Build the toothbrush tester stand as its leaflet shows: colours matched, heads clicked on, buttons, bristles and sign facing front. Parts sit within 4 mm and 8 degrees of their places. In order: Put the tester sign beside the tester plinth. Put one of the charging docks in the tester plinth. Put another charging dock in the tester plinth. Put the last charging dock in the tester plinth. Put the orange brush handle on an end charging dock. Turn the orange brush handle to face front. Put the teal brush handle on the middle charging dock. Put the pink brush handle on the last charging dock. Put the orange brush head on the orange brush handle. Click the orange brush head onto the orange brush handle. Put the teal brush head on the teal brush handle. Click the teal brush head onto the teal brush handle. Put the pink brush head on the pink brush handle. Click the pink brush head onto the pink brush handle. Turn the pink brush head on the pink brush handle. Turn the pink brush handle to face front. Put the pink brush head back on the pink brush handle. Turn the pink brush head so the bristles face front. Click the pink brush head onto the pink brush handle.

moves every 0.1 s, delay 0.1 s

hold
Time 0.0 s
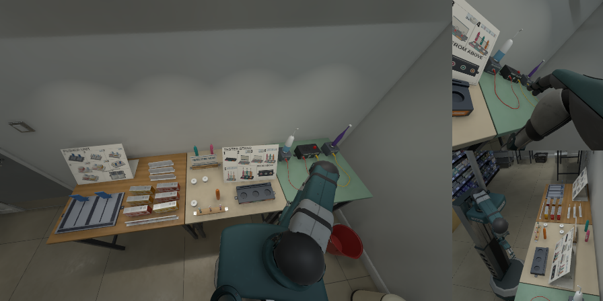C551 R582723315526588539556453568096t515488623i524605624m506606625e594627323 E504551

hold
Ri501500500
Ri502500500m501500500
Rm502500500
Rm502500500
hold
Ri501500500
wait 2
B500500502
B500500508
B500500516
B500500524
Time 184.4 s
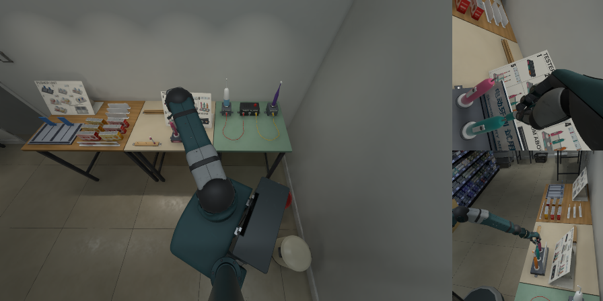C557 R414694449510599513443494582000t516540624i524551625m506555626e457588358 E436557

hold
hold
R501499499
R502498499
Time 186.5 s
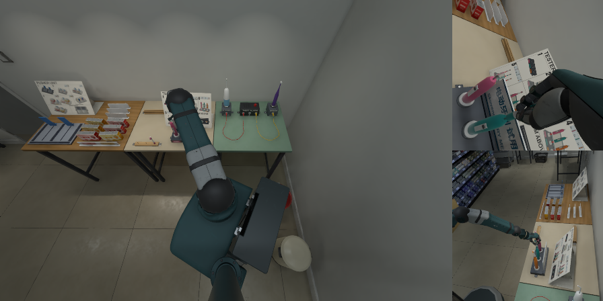C557 R415696449509599514444494582000t516540624i524551625m506555626e457589358 E436557

Rt499500499i500502500m500501499
Rt499492501i501510501m501507500
Rt499487501i501512501m500512500
Rt500487501i501514501m500511500
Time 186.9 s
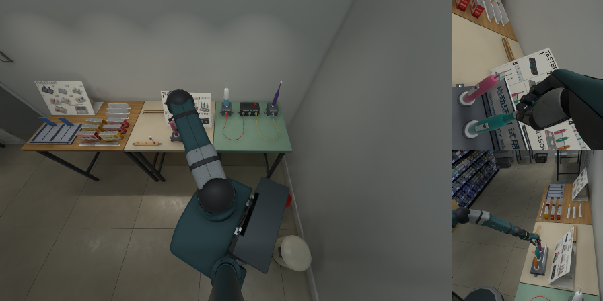C557 R415698449509599514444494582002t516538624i524553625m506557625e456590358 E436557

R500501500t500492500i499510500m500507500
hold
Ri499502500
hold
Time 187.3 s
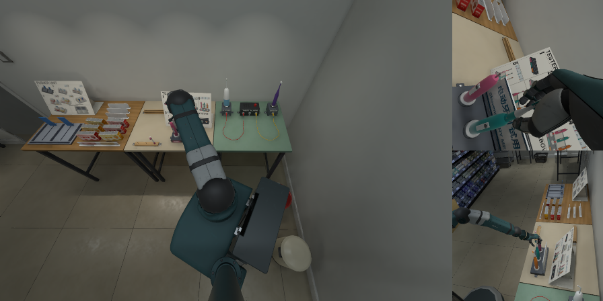C557 R415698449509599513444494582026t515526624i524567626m506568625e456591358 E436557

R500500500499502501500
R500502501497504502500
R501503502496504502500
R501503503496504502500
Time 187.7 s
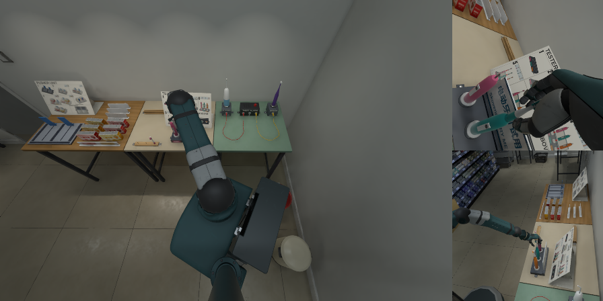C557 R415699449508599511446495584027t515526624i523568626m506568625e456591359 E436557

R501504502496505502500
R501504502497505502500
R500503502497504502500
R500502501497504502500
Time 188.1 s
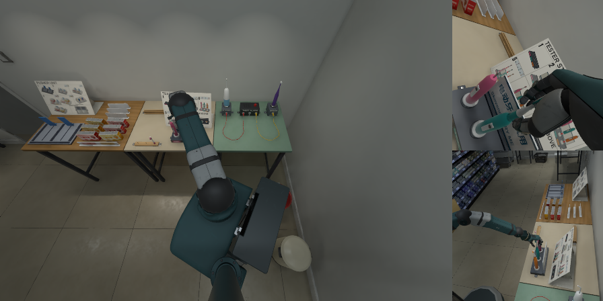C557 R415700450505600505452498588027t515526624i523567626m506568625e457594360 E436557

hold
hold
hold
R500500501t500505500i500493500m500495500
hold
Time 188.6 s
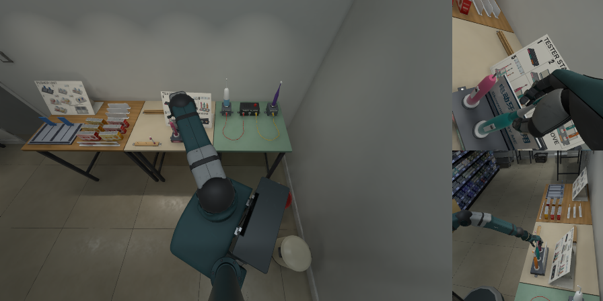C557 R415701450504600502456500590027t515526624i523567626m506568625e457595360 E436557

Rt500505500i500493499m500495500
Rt500504500i500493499m500495500
Rt500504500i500494500m500495500
Rt500504500m500495500
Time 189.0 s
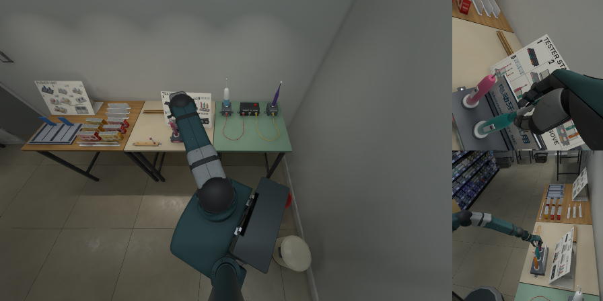C557 R415701450504600502456500590014t515531624i524559625m506562625e457596360 E436557

Rt500504500i500495500m500495500
Rt500499500i500499500m500495500
Rt500499500i500499499m500495500
Rm500495500
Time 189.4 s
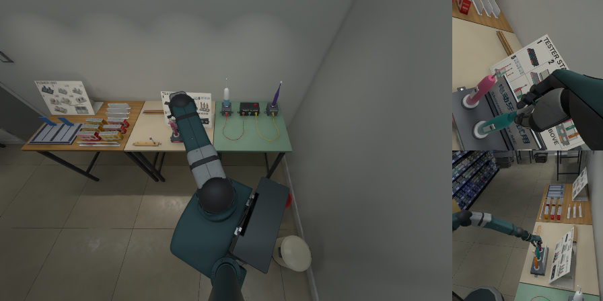C557 R415701450504600502456500590007t515534625i524555626m506556626e457595360 E436557

Rt501509498i499495499m500498499
Rt501515496i499493498m500497497
Rt501514496m500498497
Rt501513496i498492497m499496497
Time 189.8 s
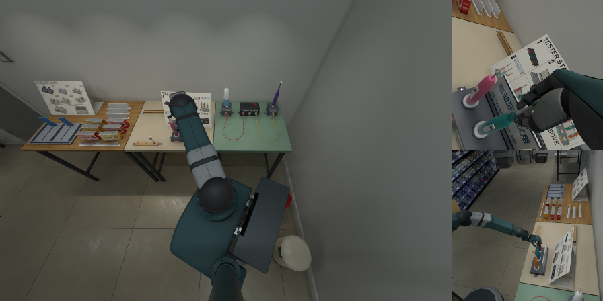C557 R415701450504600502456500590004t515535625i524554626m507553625e457595360 E436557

hold
hold
R500500500499502501500
R501500500499504503500
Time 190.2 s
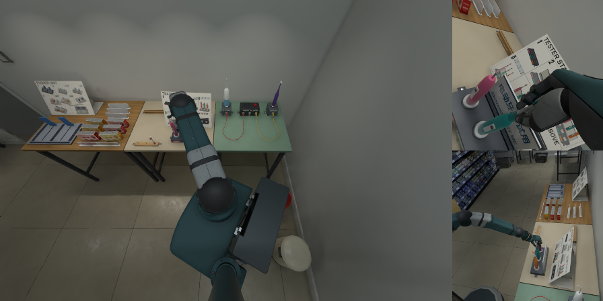C557 R415701450504600502456500590003t514536624i524554626m506554625e457596360 E436557

R501500500499504503500
R501500500499504502500
hold
hold
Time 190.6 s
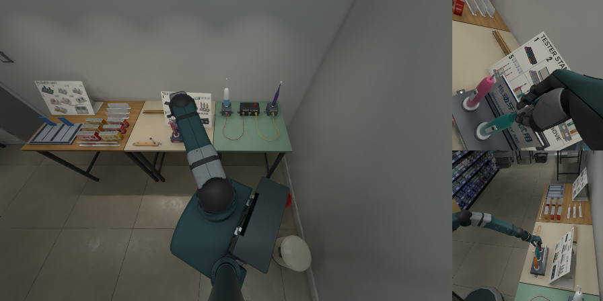C557 R415701450500600500461500592003t514536624i524554626m506554625e457595360 E436557

R500502500500500500500
R500505500
R500507499t503513496i498491497
R500509499t503515495i498490496m500495498
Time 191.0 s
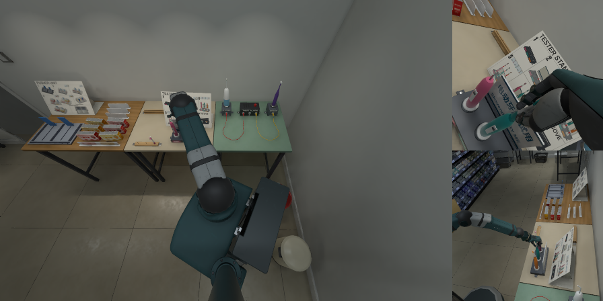C557 R415701450500600500461500592003t514536624i524554626m506554624e457596360 E436557

R500511500t503517494m500494498
R500512499t503518493i497490495m500494497
Ri497490496
R500507499t504517494m500493497
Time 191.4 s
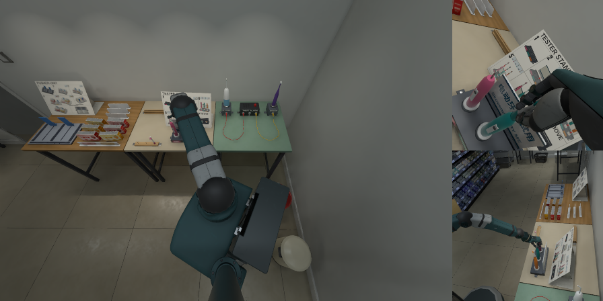C557 R415703451500600501461499592002t514536624i525553625m506554625e457598361 E436557

hold
hold
R500503499
R500500499t502513496i497492497m499495498
R500500500t501504499i499497499m500498499
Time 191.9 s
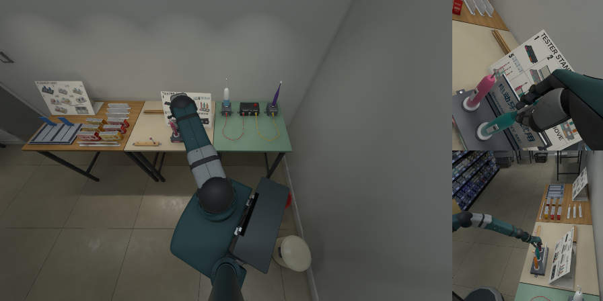C557 R415703450500600501461499592002t515536624i525553626m506554625e457597361 E436557

Rt500499500i500501500m500501500
Rt500497500i500503500m500503500
Rt500495500i500505500m500506500
R500500500t501487500i501514499m500516500
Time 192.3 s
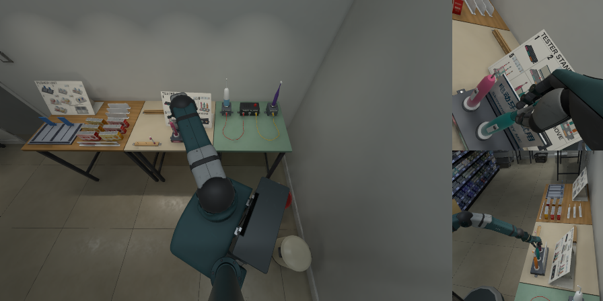C557 R415703450500600500461500592006t514534624i525555626m506555625e457597360 E436557

Rt501487500i499516499
Rt500494500i499511500m500509500
Ri499504500
Rt500502500
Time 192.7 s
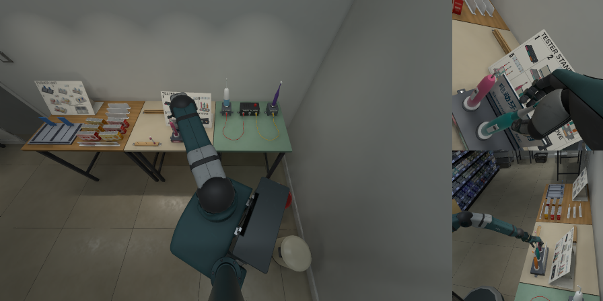C557 R415703450500600500461500592033t515522624i524570625m506570625e457597360 E436557

hold
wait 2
R500492498
R500483496
R500473497
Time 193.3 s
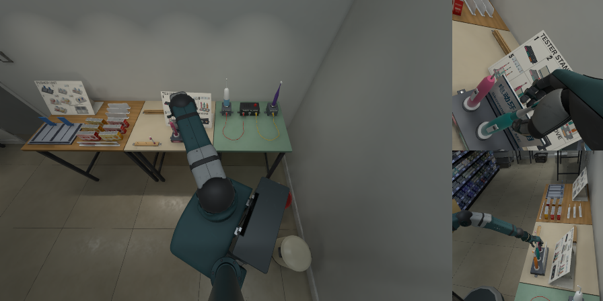C557 R415701449500600500461500592031t515524624i524570625m506570625e457596360 E436557

R501467498
R500466499
R500470500
R500477501
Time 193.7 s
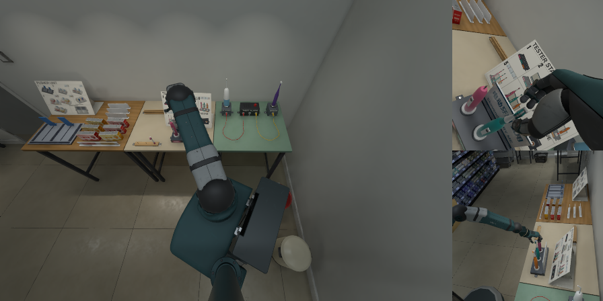C557 R415687449500600500461499592031t515524624i524570625m506570625e458585357 E436557

R500484500
R500492500
hold
hold
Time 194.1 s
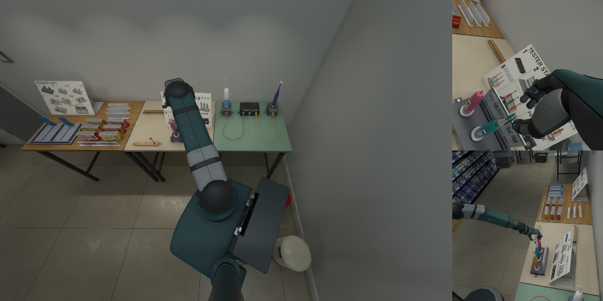C557 R415681449500600500461500592031t515524624i524570625m506570625e459580356 E436557

R500500500
R501498499
R504492494
R508488488
R516494478
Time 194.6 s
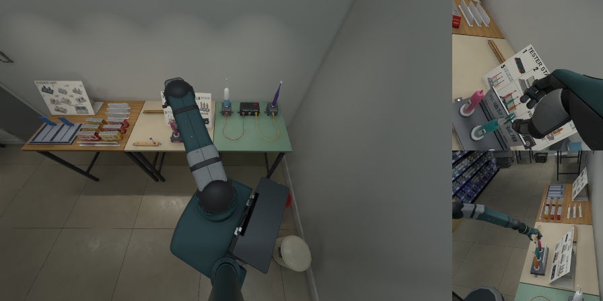C557 R416680448500600500461500592031t515524624i524570625m506570625e459578355 E436557

R523505469500500499500
R527514464500500499500
R527520463500501499500
R527524462
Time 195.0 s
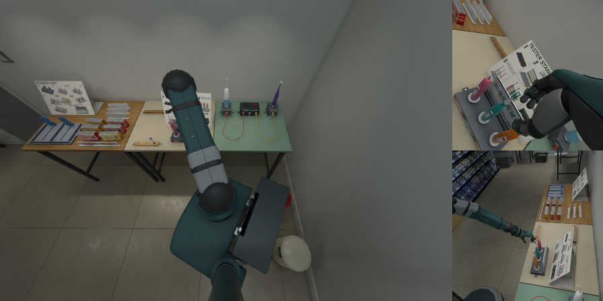C557 R425681436501600501462499592031t515524624i524570625m506570625e463567351 E436557

R528524462500501499500
R528524462500501499500
R528524463500501499500
R528524463499501499500
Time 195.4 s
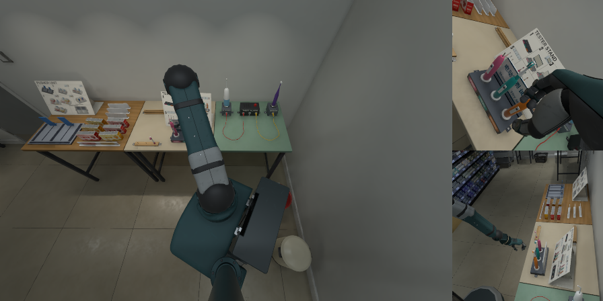C557 R437691418502600502463499593031t515524624i524570625m506570625e466564349 E436557

R528524463499502499500
R528524463500502499500
R528524463500502499500
R528525463500502499500
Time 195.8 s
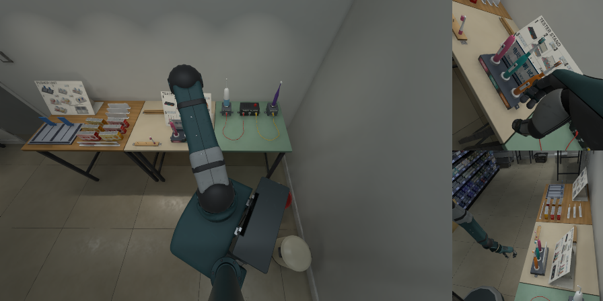C557 R449702402503600502466499594031t515524624i524570625m506570625e468565351 E436557

R528524463500502499500
R528524462500503499500
R528524463500504499500
R526522466500504499500
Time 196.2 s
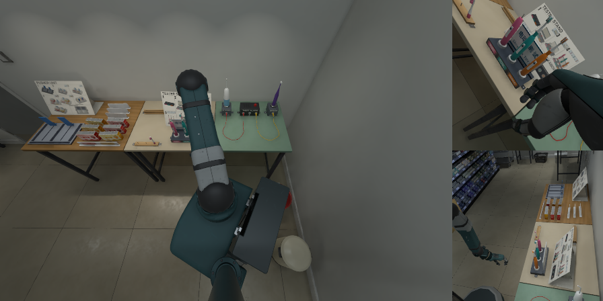C557 R461713385505600502469499595031t515524624i524570625m506570625e472572356 E436557

R523519470500503499500
R518515477500503499500
R513511484
R507506491
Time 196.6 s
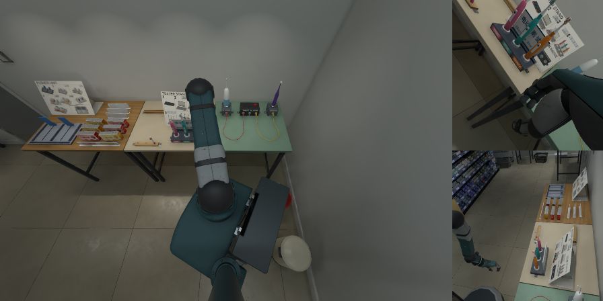C557 R471721372506600502474499597031t515524624i524570625m506570625e476582362 E436557

hold
hold
hold
hold
R501500501500500500500
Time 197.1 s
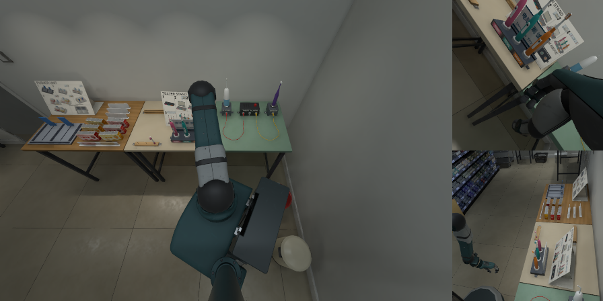C557 R473722370506600502475499597031t515524624i524570625m506570625e477584363 E436557

hold
hold
hold
B502500500
B507500500
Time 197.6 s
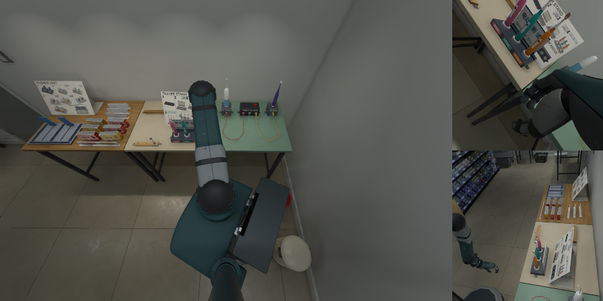C557 R473722370507600502475499597031t515524624i524570625m506570625e477584363 E436557

B515500500
B523500500
B530500500
B537500500
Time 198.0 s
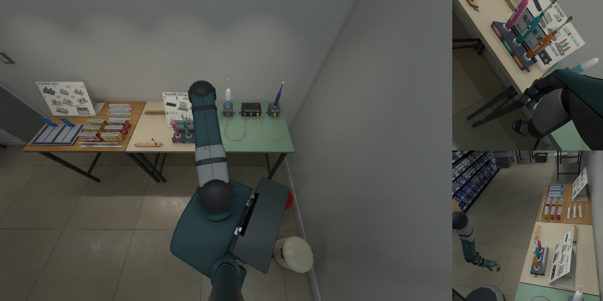C557 R472722370506600502475499597031t515524624i524570625m506570625e476584363 E436557

B543500500
B549500500
B554500500
B559500500
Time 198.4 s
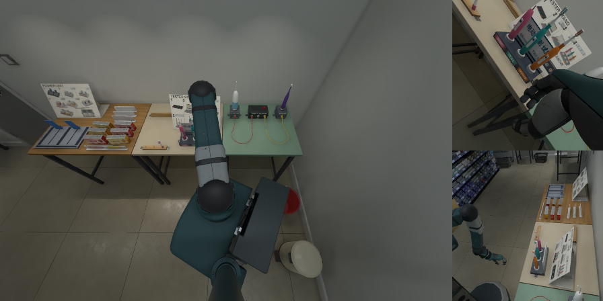C557 R473722370506600502475499597031t515524624i524570625m506570625e476584363 E436557

B563500500
B566500500
B569500500
B570500500
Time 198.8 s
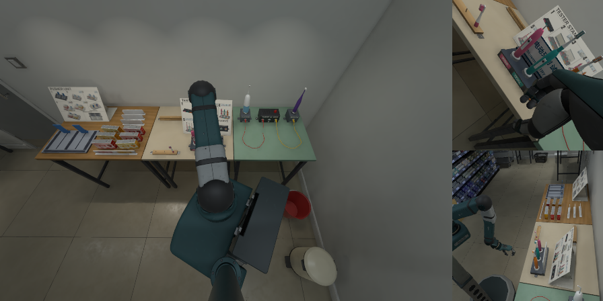C557 R473722370507600502475499597031t515524624i524570625m506570625e477584363 E436557

B570500500
B570500500
B568500500
B566500500
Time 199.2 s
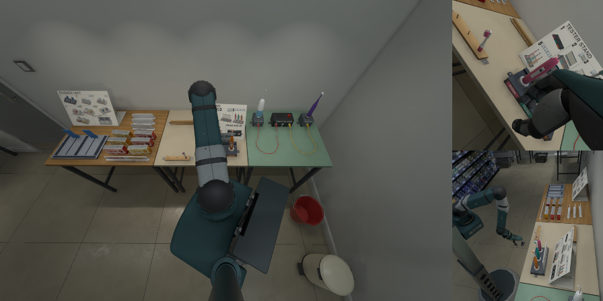C557 R473722370507600502475500597031t515524624i524570625m506570625e477584363 E436557

B564500500
B561500500
B556500500
B550500500
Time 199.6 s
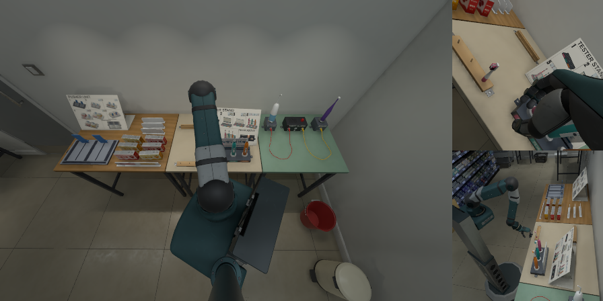C557 R473722370507600502475500597031t515524624i524570625m506570625e477584363 E436557

B544500500
B539500500
B532500500
B524500500
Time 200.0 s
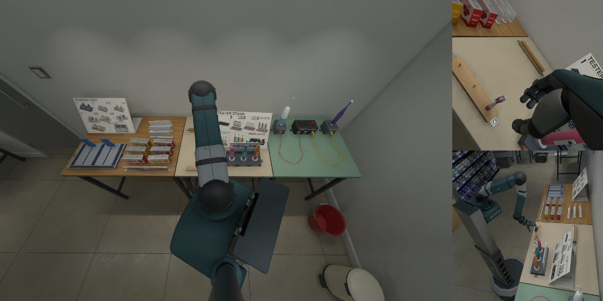C557 R473722370507600502475500597031t515524624i524570625m506570625e477584363 E436557

B517500500
B509500500
hold
hold
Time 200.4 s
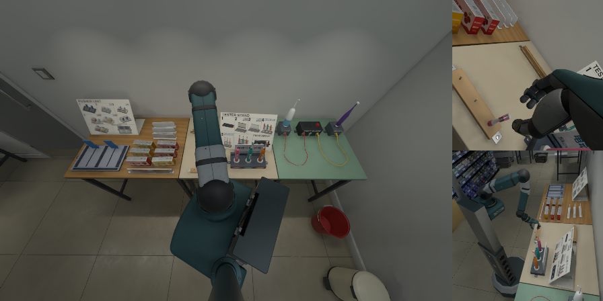C557 R473723370507600502475500597031t515524624i524570625m506570625e477584362 E436557

R501507499
R500514499
R499510500499501500500
R499503500
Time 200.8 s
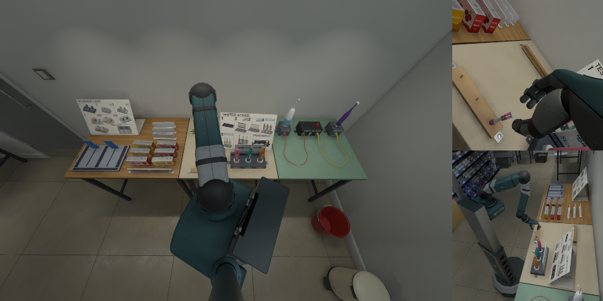C557 R473726370507600502475500597031t515524624i524570625m506570625e477587364 E436557

hold
hold
hold
hold
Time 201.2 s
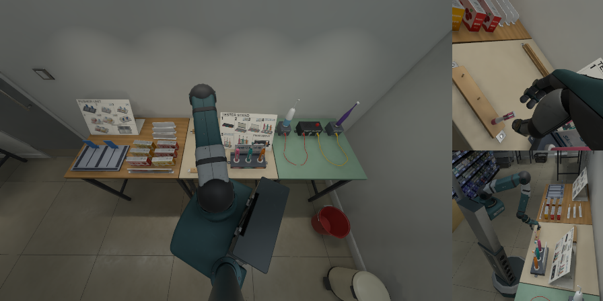C557 R473726370506600501476500597031t515524624i524570625m506570625e477588364 E436557

hold
R500500500501500500500
hold
R499500500500500500500
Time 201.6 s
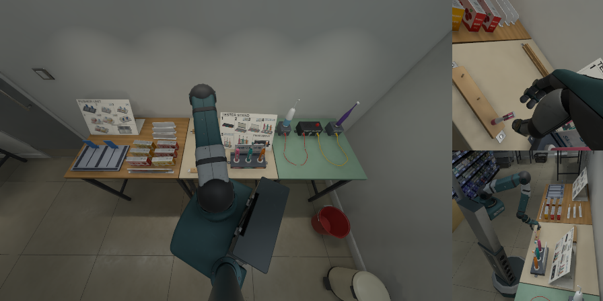C557 R473726370506600502476500597031t515524624i524570625m506570625e477588364 E436557

hold
hold
R500508500
R500517500
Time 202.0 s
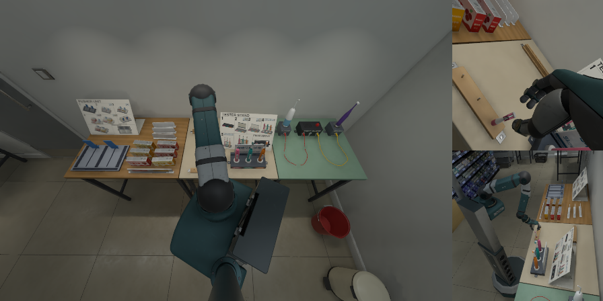C557 R472727370506600502476500597031t515524624i524570625m506570625e476588364 E436557

R500522500
R500523500
R500524500
R500523500
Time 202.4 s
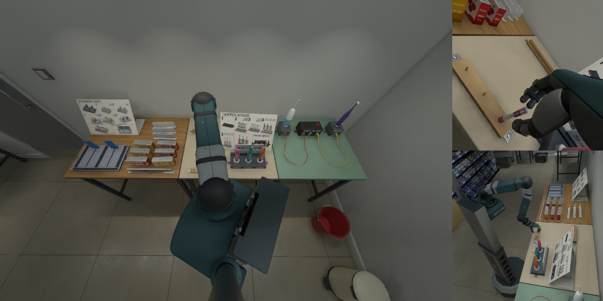C557 R473737370506600502476500597031t515524624i524570625m506570625e476598366 E436557

R500520500
R500516500
R500509500
hold
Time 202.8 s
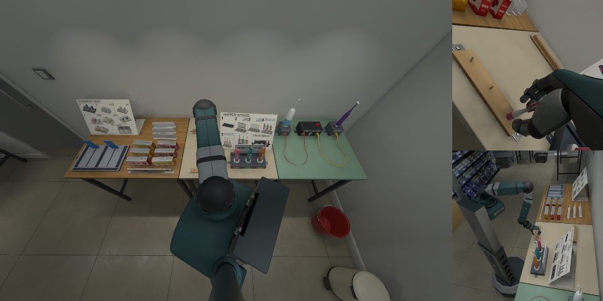C557 R473745370506600502476500597031t515524624i524570625m506570625e476607367 E436557

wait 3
Rt500504500i500496500m500496500
hold
Rt500504500m500496500
Rt500504500i499496500m500495500
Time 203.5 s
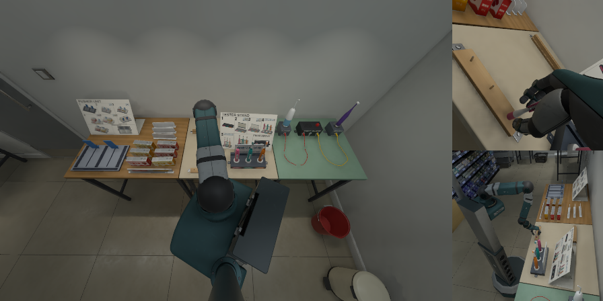C557 R473745370506600502476500597025t515527624i524567625m506567625e476608367 E436557

Rt500504500i500496500
Rt500504500m500495500
Rt500504500i500496500m500495500
Rt500504500i500496500m500495500
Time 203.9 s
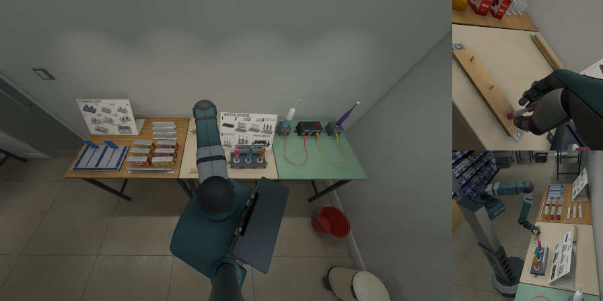C557 R473745370506600502476500597016t515531624i524563625m506562625e476608367 E436557

Rt500504500i500496500m500495500
Rt500504500i500496500m500495500
Rt500504500i500496500m500495500
Rt500504500i500496500m500495500
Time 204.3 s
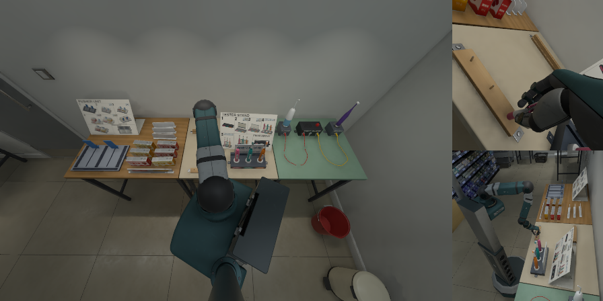C557 R473745370506600502476500597007t515536624i524558625m506556625e476608367 E436557

Rt500504500i500495500m500496500
Rt500501500i500498500m500499500
Rt500503499i499498499m500499499
Rt500504498m500498498
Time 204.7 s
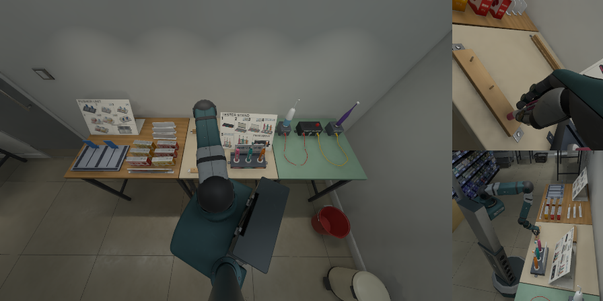C557 R473745370506600502476500597000t516539625i525555626m506552626e476608367 E436557

Rt500506498i499497499m500496498
Rm500497499
hold
Rt500503499m500499500
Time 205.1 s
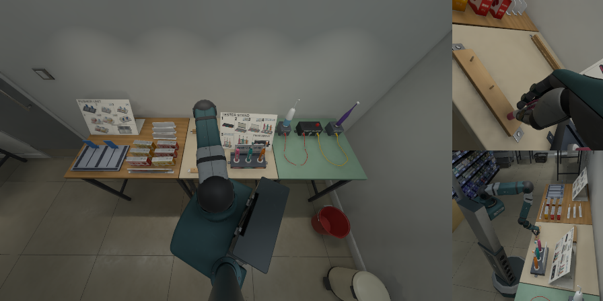C557 R473745370506600502476500597000t516540624i524555626m506551625e476608367 E436557

hold
R500494500
R500484500
R499475504
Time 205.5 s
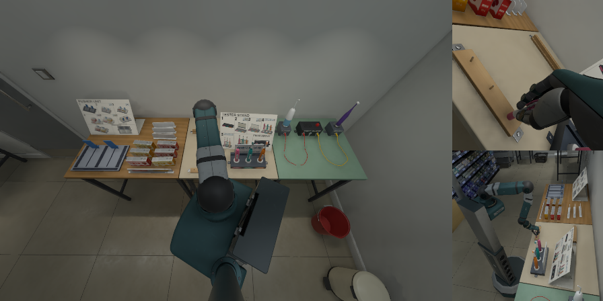C557 R473744370506600502476500597000t516540624i524555626m506551625e476607367 E436557

R498471510
R496469518
R494469526499500500500
R493470533
